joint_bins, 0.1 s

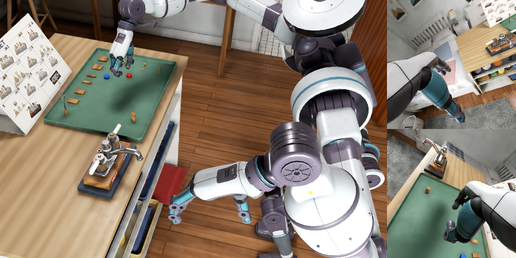R joints 128 48 -93 91 111 -58 -29, 806 -153 965, -1 0 -100, 39 92 -1, 21, tips 24 29 133, 25 86 135, 9 55 92. L joints 15 78 72 104 87 -108 3, 451 679 1229, 1 0 -100, -100 0 -1, 119, tips 21 14 152, 30 -130 154, 6 -130 154. Torso joints 350. Camera 505 1171 1927, 0 -73 -68, -100 -6 6

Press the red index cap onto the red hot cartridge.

131 135 123 132 119 133 147 41 127 126 128 127 132 129 128 128 130 128 129 128 127 128 128 128 255 128 128 128 128 128 128 128 128 128 126
